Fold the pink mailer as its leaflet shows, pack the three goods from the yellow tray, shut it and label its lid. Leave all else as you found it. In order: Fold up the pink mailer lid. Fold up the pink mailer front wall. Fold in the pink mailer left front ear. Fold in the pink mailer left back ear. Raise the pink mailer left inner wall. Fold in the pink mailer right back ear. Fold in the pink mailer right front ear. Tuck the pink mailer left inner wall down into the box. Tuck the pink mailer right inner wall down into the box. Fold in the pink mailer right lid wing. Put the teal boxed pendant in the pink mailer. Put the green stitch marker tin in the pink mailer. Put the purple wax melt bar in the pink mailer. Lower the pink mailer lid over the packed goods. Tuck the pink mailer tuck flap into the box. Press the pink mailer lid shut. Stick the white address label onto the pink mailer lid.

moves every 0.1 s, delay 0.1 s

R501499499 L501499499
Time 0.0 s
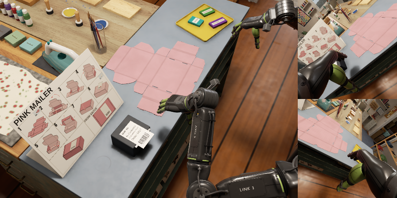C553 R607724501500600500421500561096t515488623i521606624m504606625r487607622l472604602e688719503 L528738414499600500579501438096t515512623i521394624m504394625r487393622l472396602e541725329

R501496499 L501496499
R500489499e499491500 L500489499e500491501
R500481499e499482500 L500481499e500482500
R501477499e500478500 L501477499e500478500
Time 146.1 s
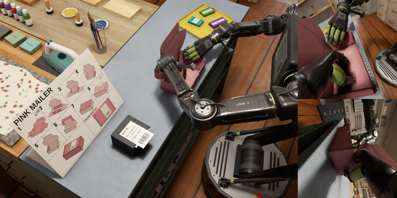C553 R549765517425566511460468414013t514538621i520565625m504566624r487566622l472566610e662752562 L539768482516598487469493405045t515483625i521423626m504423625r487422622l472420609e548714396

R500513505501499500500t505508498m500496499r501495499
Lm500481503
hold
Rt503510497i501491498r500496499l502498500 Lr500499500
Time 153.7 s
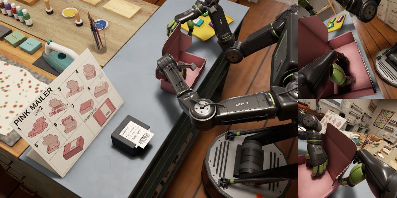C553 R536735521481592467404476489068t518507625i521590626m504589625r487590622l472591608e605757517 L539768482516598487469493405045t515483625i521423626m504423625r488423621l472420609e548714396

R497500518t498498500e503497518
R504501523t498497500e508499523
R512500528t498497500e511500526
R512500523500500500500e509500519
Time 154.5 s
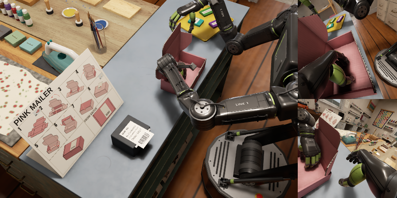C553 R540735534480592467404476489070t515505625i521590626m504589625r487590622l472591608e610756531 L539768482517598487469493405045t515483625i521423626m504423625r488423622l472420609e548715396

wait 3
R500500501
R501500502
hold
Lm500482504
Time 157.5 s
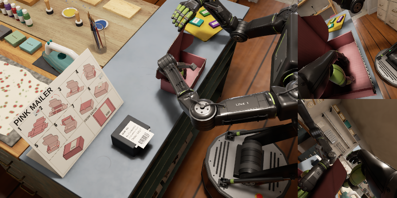C553 R535707506442554439488420441066t511507624i521587626m504587625r488590622l473591609e617751548 L539768482516598488469493405045t515483625i521423626m504424625r487423621l473420609e548714396

R498478498486498513500t505495500i500503500e509494514
R494481504485501511500t504494500m500502500e509494514
R490484510484504509500t503496500e510494514
R486487517484508506500t502498500e511492514
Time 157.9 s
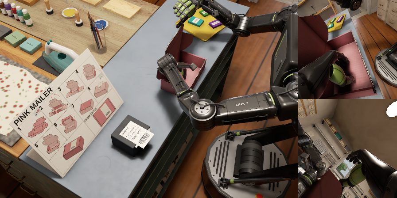C553 R532696507434525429506408461071t516503625i521589626m504589625r487590622l473591609e621747556 L539768482516598488469493405045t515483625i521423626m505423625r487422621l473420609e548714396

R481493523485512502500t500500499e511492514 Lm500481504
R478499528486515500500t499502500e511493513
R475501532489519501500e509493511 Lr500496502
R475499534493522502500t499501500e506494508 Lm499481504
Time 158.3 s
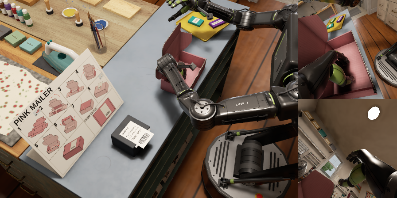C553 R522694519419510442502402480071t516504624i521589626m504589625r487590622l473591609e626744562 L539768482516598487469493405045t515483625i521423626m505423625r488422622l472420609e548714396

R476498533496523502500e503495505
R478501531500523501500e501497503
R479506530503523498500e500497503
R481511529505522495500e501497503
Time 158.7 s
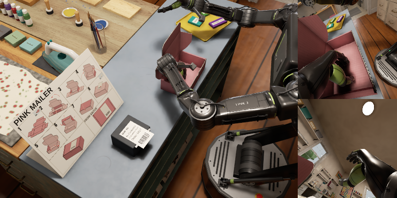C553 R511695534404509472496402482070t515504624i521589626m504589625r487590622l472591609e627742564 L539768482516598487469493405045t515483625i521423626m505423625r488422622l472420609e548714396

R483516527507520492500e500497503 Lm498481503r499497501
R485522524509517489500
R487526520511514487500
R490528517512512486500e501496502
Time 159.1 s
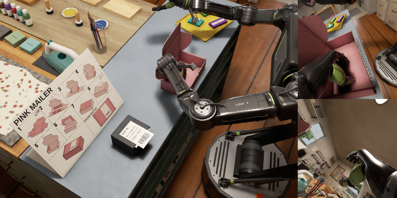C553 R504705546404526500475407473070t515504624i521589626m504589625r487590622l472591609e627740565 L539768482516598487469493405045t515483625i521423626m504423625r487422622l472420609e547715396

R493533518513509483500e501496503
R497541527514508477500e504492507
R505547542515508472500e508486513
R515548552513507469500e511481516 Lr500497500
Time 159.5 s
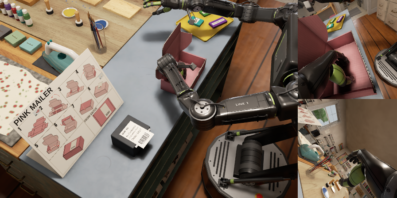C553 R504724559419554520442428462070t515504624i521589626m504589625r487590622l473591609e629736569 L539768482517598487469493405045t515483625i521423626m504423625r487422622l472420609e548714396

R525545553511504468500e512480516
R533538548509500469500e513480515
R538531540507497472500e513480514
R541525533505494474500e513481512 Lr501497501
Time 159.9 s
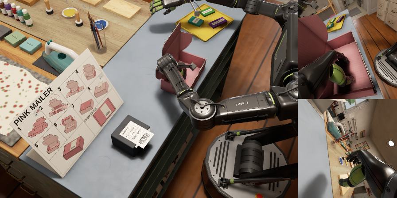C553 R519742580450581531417467455070t515504624i521589626m504589625r487590622l472591609e635727575 L539768482517598487469493405045t515483625i521423626m504424625r487423621l472420609e548715396

R543518527503492476500 Lm498480504
R543512521501491479500
R542507517499489482500
R540503513497488484500e511484507 Lr500497501
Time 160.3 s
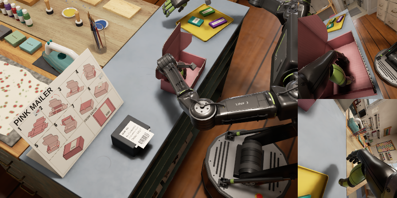C553 R536749589471592528418492444070t515504624i521589626m504589625r487590622l472591609e639722578 L539768482517598487469493405045t515483625i521423626m504423625r488422621l472420609e548714396

R538498510497488487500
R535495507496488490500 Lm499479504
R532494505495489492500
R528493504496490493500e507489504
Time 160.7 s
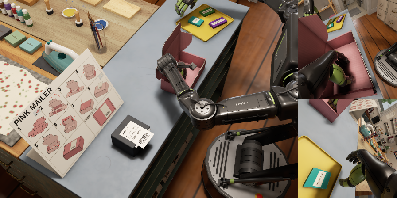C553 R555748593484597518430502428070t515504624i521589626m504589625r487590622l472591609e646716581 L539768482517598487469493405045t515483625i521423626m504423625r488422621l472420609e548714396

R525492502496490495500e508491503
R521492502496491496500e506493502
R518493501496493497500e505494502
R514494501497494498500e504496501
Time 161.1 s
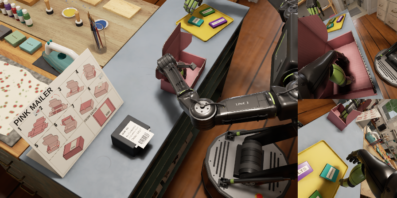C553 R564745593487599512440502420070t515504624i521589626m504589625r487590622l472591609e648713582 L539768482517598487469493405045t515483625i521423626m504424625r488422621l472420609e548715396

R510495500498495499500e503496501
R507497500498497499500 Lr499497501
R503498500
hold
